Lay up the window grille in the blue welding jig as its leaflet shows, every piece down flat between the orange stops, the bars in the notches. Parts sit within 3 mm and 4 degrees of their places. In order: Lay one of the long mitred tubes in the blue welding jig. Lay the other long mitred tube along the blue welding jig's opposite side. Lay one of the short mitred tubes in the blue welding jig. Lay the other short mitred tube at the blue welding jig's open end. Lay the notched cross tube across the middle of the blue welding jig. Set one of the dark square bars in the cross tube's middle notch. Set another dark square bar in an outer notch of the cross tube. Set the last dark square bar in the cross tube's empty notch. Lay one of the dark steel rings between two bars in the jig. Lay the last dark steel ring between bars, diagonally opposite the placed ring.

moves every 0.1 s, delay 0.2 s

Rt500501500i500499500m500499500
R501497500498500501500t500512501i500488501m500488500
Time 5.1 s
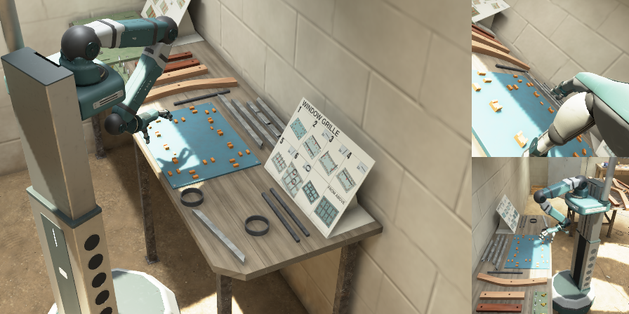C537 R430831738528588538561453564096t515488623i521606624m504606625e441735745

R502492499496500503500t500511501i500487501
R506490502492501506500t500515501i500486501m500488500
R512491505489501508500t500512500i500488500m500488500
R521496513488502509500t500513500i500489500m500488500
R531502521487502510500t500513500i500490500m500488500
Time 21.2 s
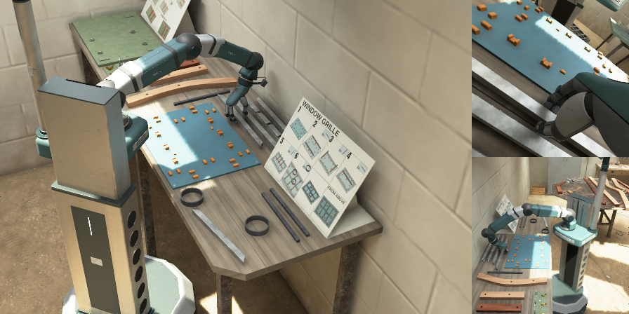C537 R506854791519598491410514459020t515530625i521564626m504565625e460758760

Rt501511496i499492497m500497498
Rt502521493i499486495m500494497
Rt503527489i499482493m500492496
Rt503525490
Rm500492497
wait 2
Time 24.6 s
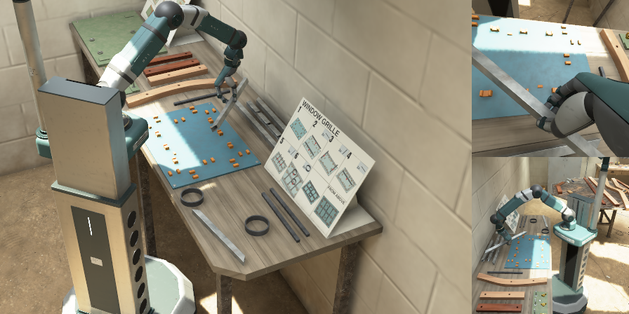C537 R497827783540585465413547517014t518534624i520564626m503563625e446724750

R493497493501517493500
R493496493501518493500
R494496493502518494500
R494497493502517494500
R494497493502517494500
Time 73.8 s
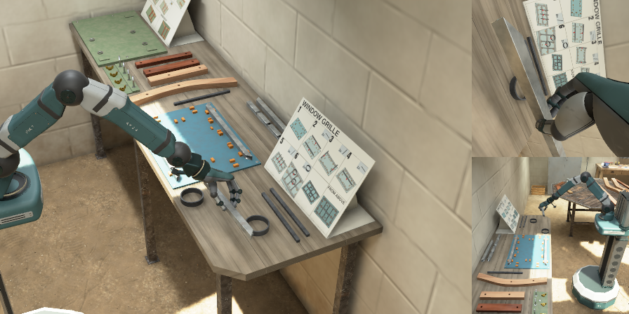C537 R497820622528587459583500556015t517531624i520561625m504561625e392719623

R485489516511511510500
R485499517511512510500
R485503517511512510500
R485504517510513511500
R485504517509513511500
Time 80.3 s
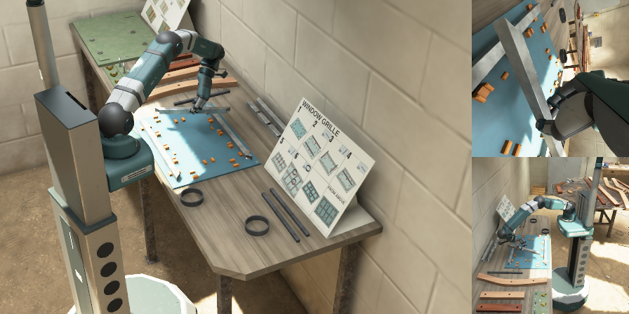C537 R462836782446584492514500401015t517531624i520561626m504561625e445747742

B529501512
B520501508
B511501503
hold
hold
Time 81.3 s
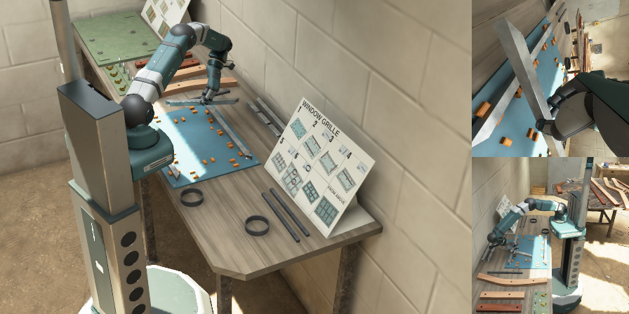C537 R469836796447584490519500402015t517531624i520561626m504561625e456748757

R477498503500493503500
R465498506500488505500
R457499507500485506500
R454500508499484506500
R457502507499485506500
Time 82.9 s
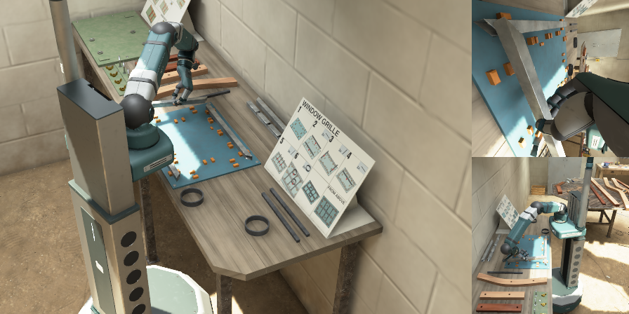C537 R441839799443576470549503413015t517531624i520561626m504561625e438749763

R500510500
R500509500
R500509500
R500509500
R500509500
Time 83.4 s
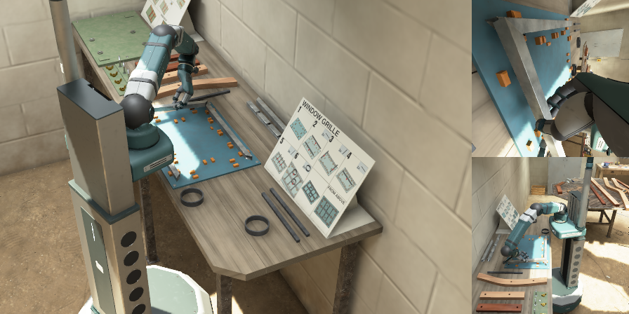C537 R441844799443577471549504413015t517531624i520561626m504561625e439752765

R500510500
R501510500
R501510500
R500508499
R500505499
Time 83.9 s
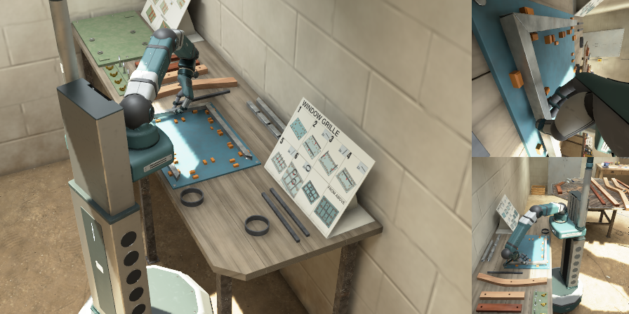C537 R441850800443577471549504413015t517531624i520561625m504561625e439756766

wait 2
R501502500t500508498i500494498m500498499
Rt500501500i501500500m500500501
Rt500498500i500502500m500502500
Rt500496500i500505500m500505500
Rt500495500i500508500m500507500
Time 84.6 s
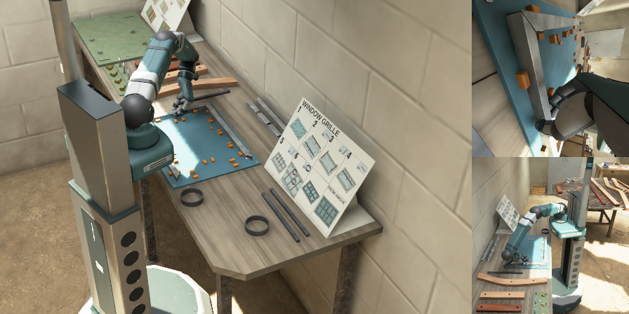C537 R441852799443577471549503413017t517530624i520561625m504561625e439758766

Rt499494500i501509500
Rt499498500i501510501m500504500
Rt499500500i501509501
R500500499i501508501
R500494499i502507501
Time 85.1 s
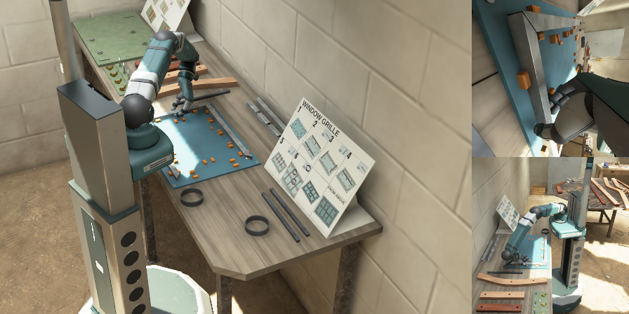C537 R441852800443577471549504413029t516524624i520567624m504568625e439758766

R501486500501500501500
R507478499503501501500t499500500i500499500
R515475497505503500500i499496500
R529478496509506499500i499495500
R540484494513508498500
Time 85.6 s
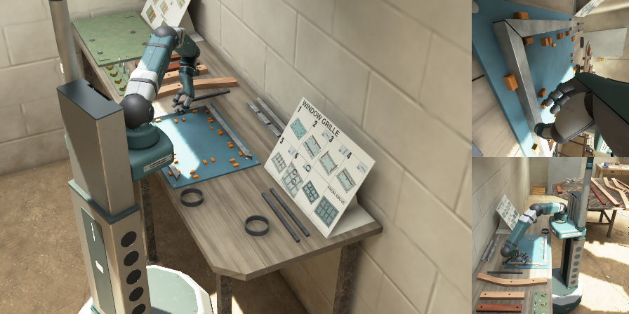C537 R443845799442577474548506413031t515525624i522573625m504569625e440753765

R546489493516509497500
R546492493516508496500
R546493494516508495500
R546494495516508494500
R546494494516508493500
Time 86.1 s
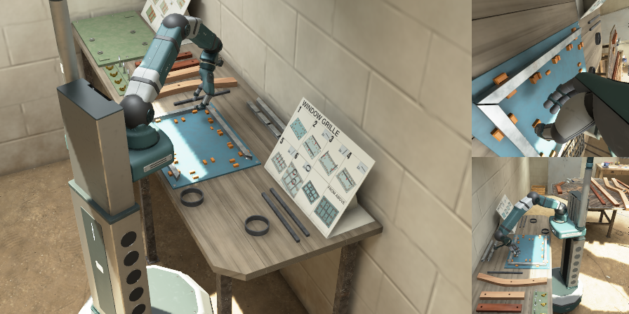C537 R466839797444583502536527411029t515525624i521569625m504569625e451737754

R546495494515507492500
R546495495515507492500
R547495495515507491500
R547494495515506490500
R547495495514506489500
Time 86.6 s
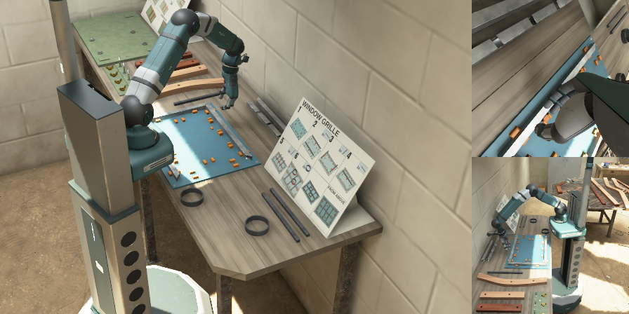C537 R492836795457584533530548417029t515525624i521569625m504569625e460727742

R548495495514506488500
R549496495514505488500
R547496495513504488500
R544496496511504488500
R534497497509503490500
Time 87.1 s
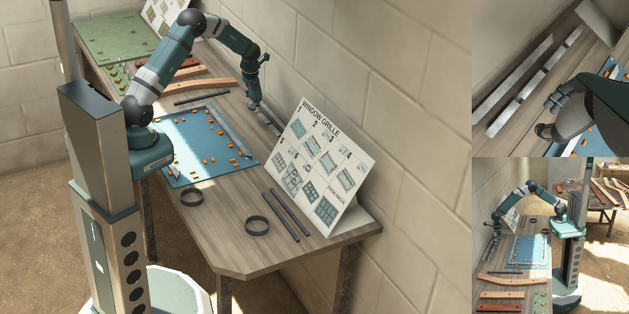C537 R519833793478579557533561428029t515525624i521569625m504569625e466722732

R524498497506502493500
R513499498
hold
hold
hold
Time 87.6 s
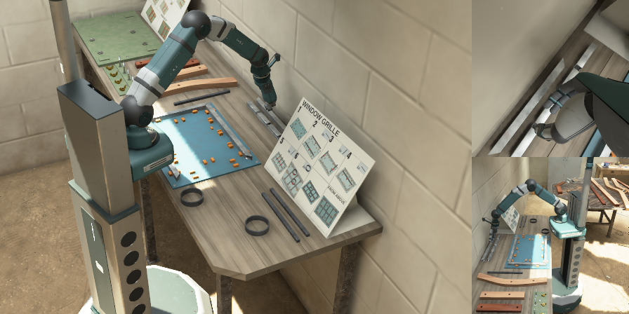C537 R533832792490574567539565434029t515525624i521569625m504569625e470723728

Rt501507500i500509500m500493500
Rt501514499i500514501m500488495
Rt504524492i499514501m500488495
Rt504525490i500514500m500488494
Rt505524488i500514499m501489493
Rt504521485i501514498m501489493
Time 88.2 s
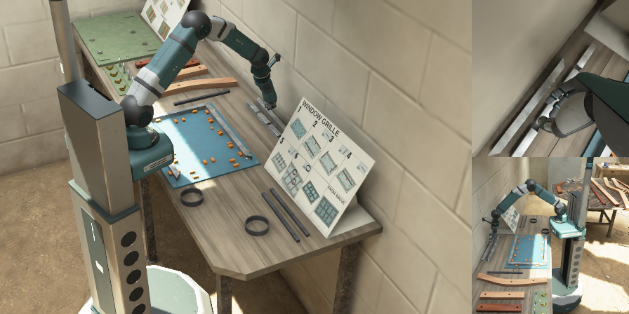C537 R533832792490574567539565434013t517542621i521583626m504557621e470723728

Rt504520484i501511499m500490493
Rt504516485i500508499m500490492
Rt503512489i500505499m499491491
Rt502510492i500505499m498491491
Rt502509494i500505499m501492491
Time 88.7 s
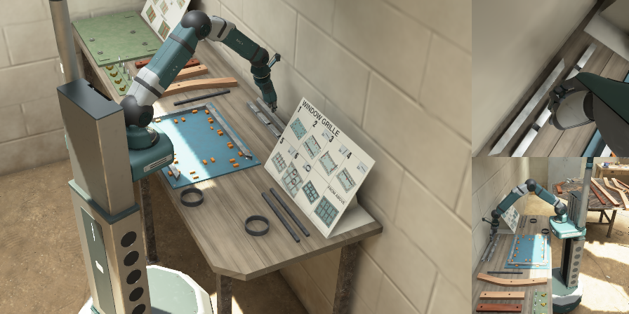C537 R533832792490574567539565434000t524571600i521600625m505541610e470723728

Rt501507494i500503500m501493491
R500501500t501505492i500503499m501493490
R500508500t501503495i500504499m501494490
R500515500i500505498m500496491
R500519500t500501497i500503499m500498493
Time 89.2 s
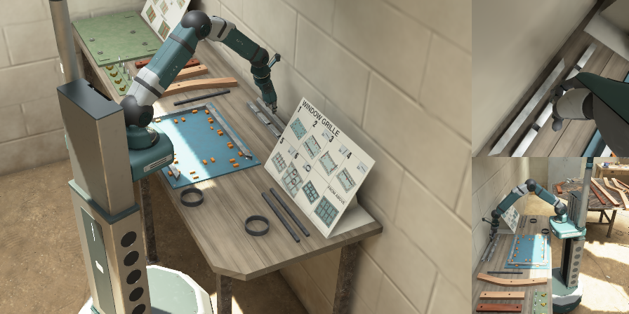C537 R533832792490574567539565434000t526583590i521606623m505529595e470723728

R500519500t500501498i500503499m500500495
R500516500m500500496
R500513499m500501496
R500510500t500500498m500501496
R500508500m500501496
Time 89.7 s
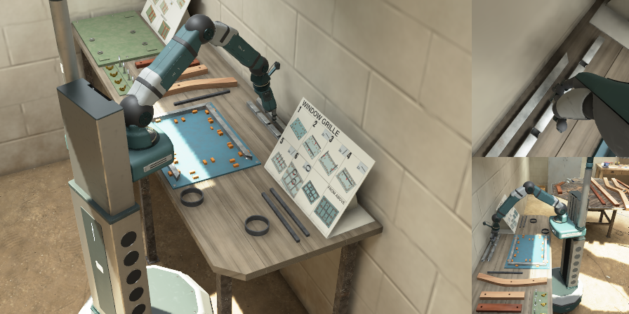C537 R533842793490574567538565434000t527583588i522614621m505527585e473727730

R500505500m500501496
R499501499t500501498m500501496
R493500496m500502496
R486500493m500502496
R482500491500499500500m500502497
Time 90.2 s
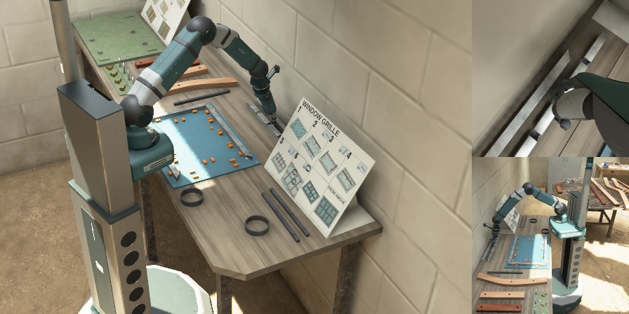C537 R532844792490574567539565434000t527582588i522613621m505529579e474729731

R481500490m500502496
R480500490500499500500m500502497
R480500491500499500500i499500500m500502497
R481500492500498500500i499501499m500502497
R484500493i499502499m500502497
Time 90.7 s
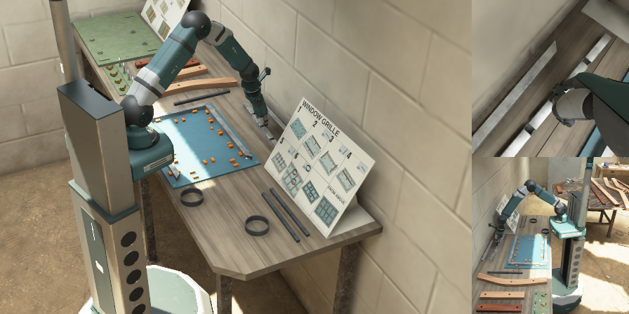C537 R523844787489574567540565435000t527582588i522613621m505532573e470723729

R490500496i499503498m500502497
Ri499506497m500502497
R500499501m500502497
R501497501i499505497m500503497
R501492500i500502499
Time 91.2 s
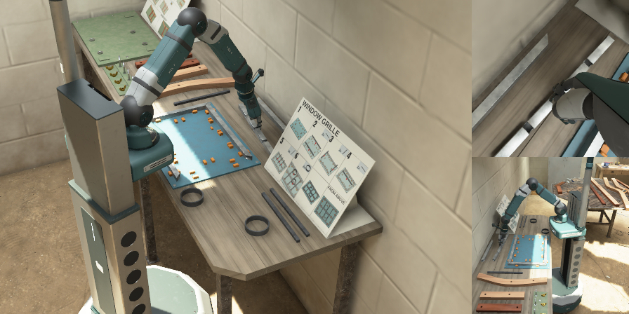C537 R517844785488574567541565436000t527583588i522615620m505535569e467720728

R501488500i500498501m500503498
R501484500i501496502m500503498
R500482500
R500487500
hold
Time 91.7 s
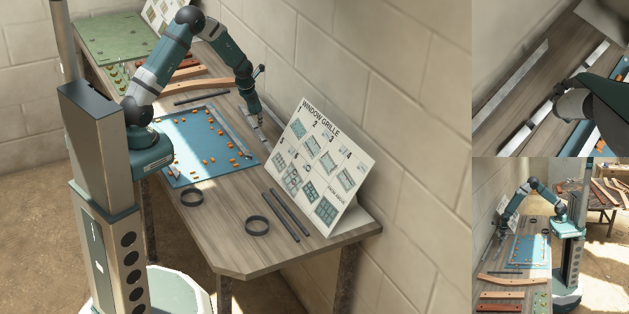C537 R518839785488574567541565436000t527583587i522615620m505540565e465718726

hold
hold
R501494500500497499500
R502488500500494498500
R504488501500489497500
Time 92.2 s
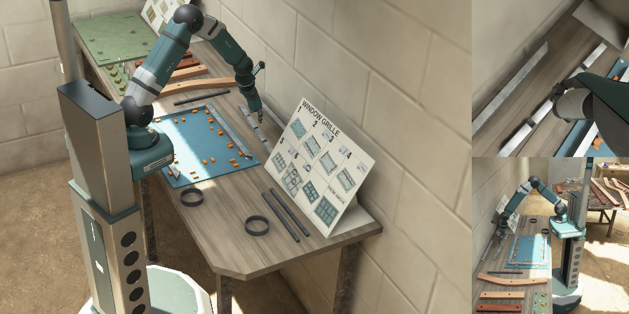C537 R518836785488574567541565436000t527583587i522614621m505540564e464716725

R506493502499485495500
R507497502499483494500
R506500502499483494500
R506501502499483494500
R506501502499482493500
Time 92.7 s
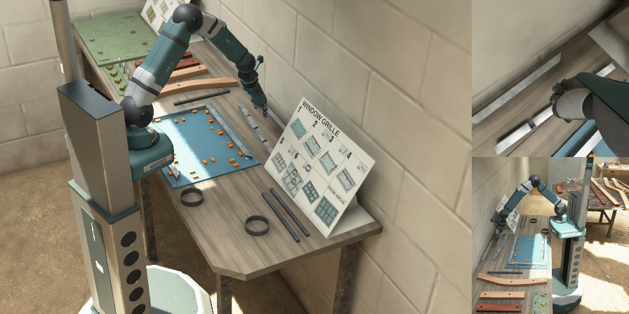C537 R520832786479576562560560447000t527583587i522614621m505540564e464715724

R507501502498482493500
R506501502498483493500
R506501503498483493500
R506501503498483493500
R506501503498483493500
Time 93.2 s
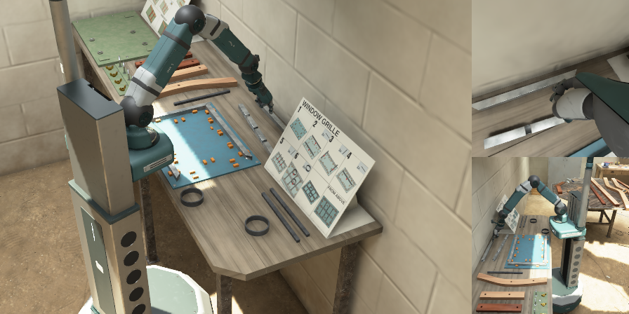C537 R523833787470581551581550469000t527583587i522614621m505540564e466716724

R505501502497483493500
R505501503497483492500
R505501503497483492500
R505501503497483492500
R505501503497483492500
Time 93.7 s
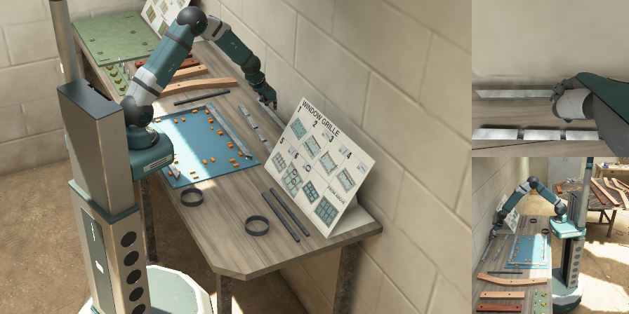C537 R526834788467587536593537495000t527583587i522614621m505540564e467718724

R504501502496484492500
R504501503496484492500
R504501503496484492500
R504501503496484492500
R504502503496484491500
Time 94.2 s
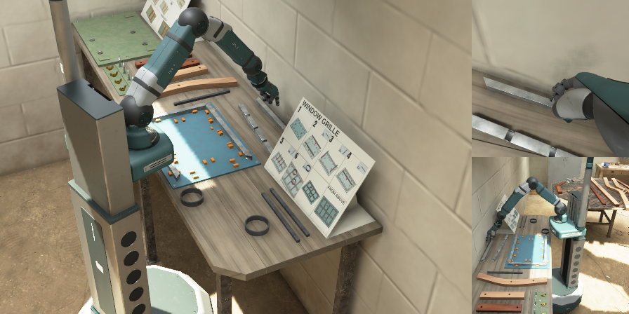C537 R529835788472594521595524522000t527583587i522614621m505540564e468719725

R503503503496484491500
R503505502496485492500
R503507502496486493500
R502511502497490494500
R501513501498494496500
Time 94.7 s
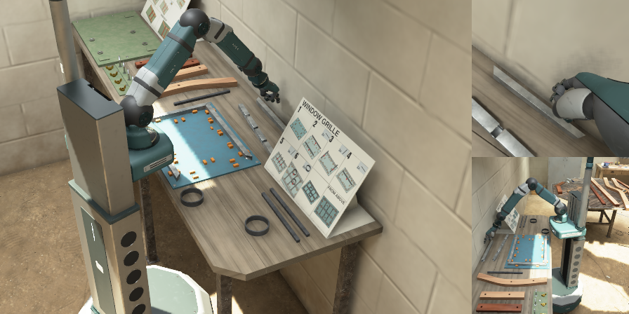C537 R531837789482598506587513547000t527583587i522614621m505540564e469720727

R500509500499497498500
hold
hold
R500507500
R500515500
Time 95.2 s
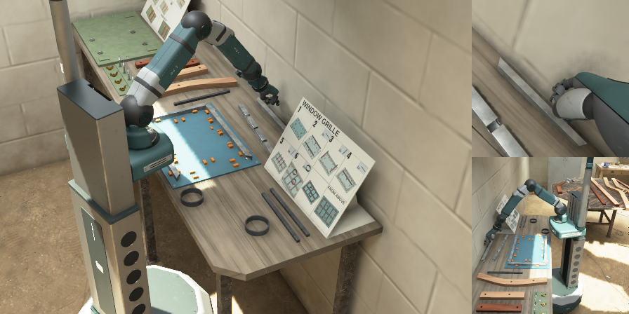C537 R531841789487599503583510555000t527583587i522614621m505540564e471723728

R500520501
R500519500
R500516500
R500512500
R500510500
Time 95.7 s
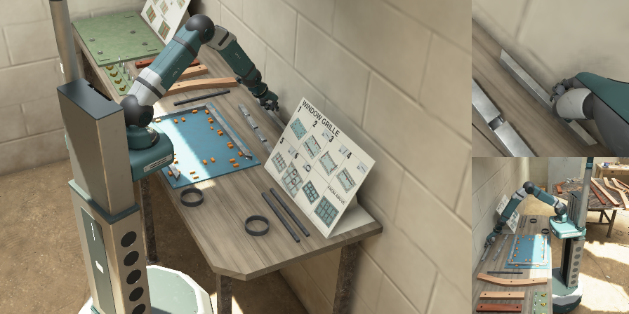C537 R531849790487599503583510555000t527583587i522614621m505540564e473727730

R500508500
R500505499
R499502499
R494501497
R488500494500499500500
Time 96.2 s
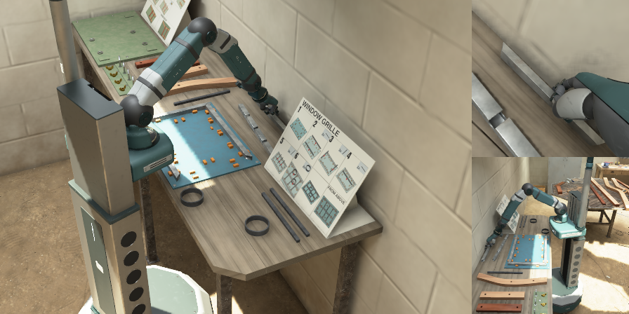C537 R531853790487599503583510555000t527583587i522614621m505540564e475730732

R485500493
R484499492i500496502
R485500493500499500500i500494502
R487500494i500494502
R493500496i500494502
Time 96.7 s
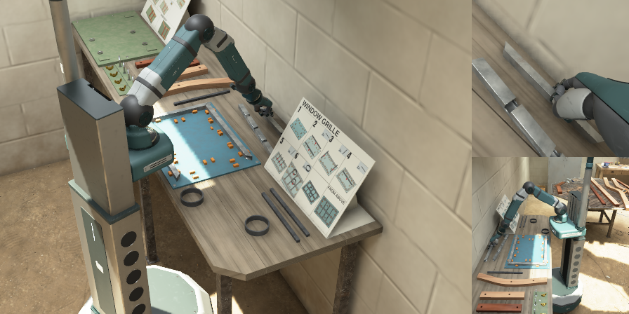C537 R525853786487599503583509555000t527583587i522614621m505540564e473727731

Ri500494502
R500499501i500494502
R501496501i500494502
R501492501i500494502
R501488500i500494502
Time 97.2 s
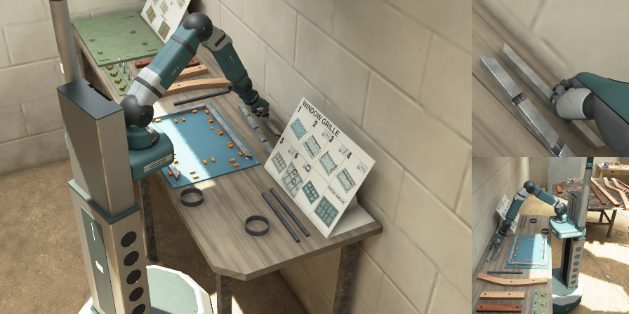C537 R523853785487599503582509556000t527583587i522606623m505540564e471726731

R500484500
R500482500i500499501
R500488500i500504499
R500495500i500506498
Ri500507497
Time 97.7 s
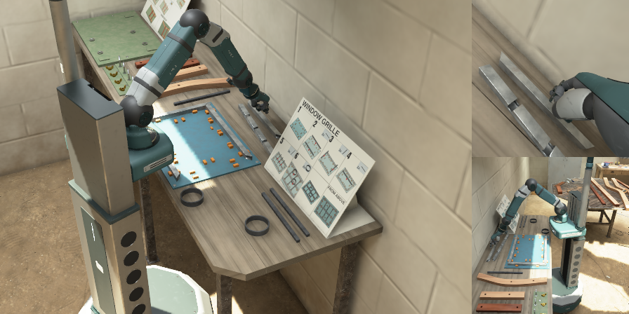C537 R523845785487599503582509556000t526582589i522605624m505540564e469722728

hold
Rt499496506i499492503m500499505
Rt497486518i500487504m500500507
Rt496484519i501486504m501501507
Rt496483518i501486503m500501507
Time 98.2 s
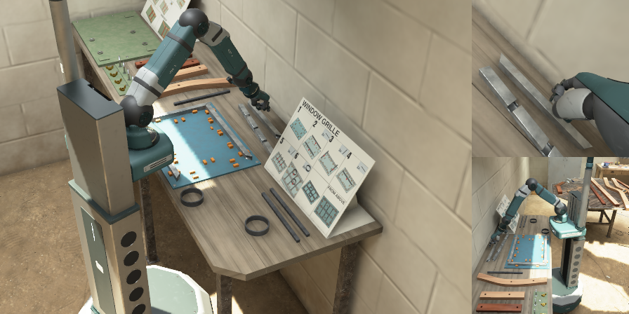C537 R523845785487599503582510556000t526581590i521608623m505539567e468721728

Rt496483514i501486502m500502508
Rt497484511i500486502m500502508
Rt497485509i499486501m500503508
Rt498487506i499486500m500503508
Rt498488504i499489499m500504508
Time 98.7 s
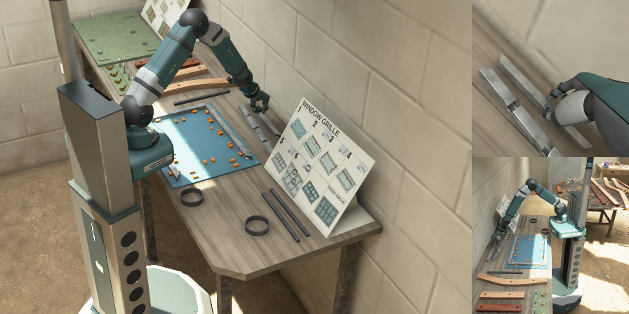C537 R523845785487599503582510556000t521556615i522585628m506542579e468721728

Rt498489503i500492499m500504508
Rt497484504i500494499m499505508
Rt497482504i500495498m499505507
Rm500506507
Rt498490502i500500499m500509519
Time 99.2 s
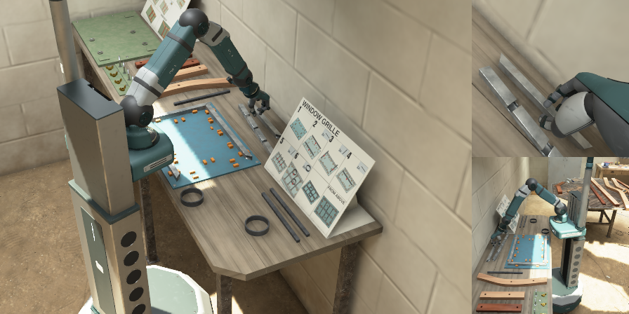C537 R523845785487599503582510556007t517537622i521570627m505548591e468721728

R502497502502502500500t499495501m501517529
R505493505504504500500m500515524
R509488508506506500500m499513514
R511486509507508500500m499506505
R511485510508508499500m499503503
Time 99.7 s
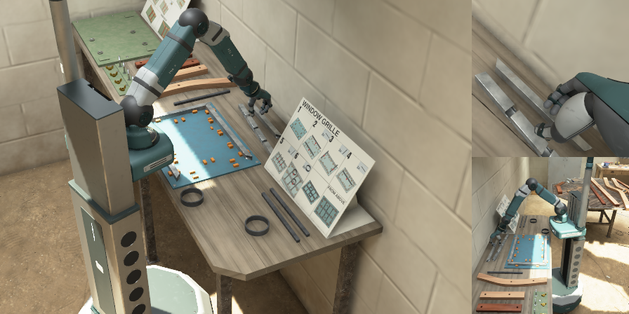C537 R524843787487599507585508553028t515524625i521569625m506565622e468721728

R510487509508507499500
R508489507506506500500
R506492505505505500500
R503496503
hold
